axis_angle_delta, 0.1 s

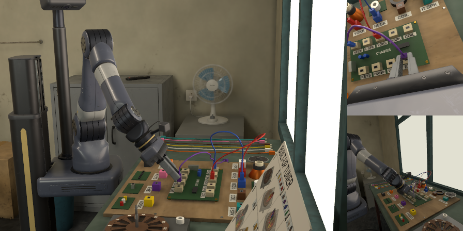R 379 -423 851, 64 -12 -76, -19 -98 -1, 15. Base. Camera 334 -1702 1317, 3 98 -22, 100 -4 -2

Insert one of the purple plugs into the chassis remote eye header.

position: -0.1 0.1 -0.3; gripper: 0.0
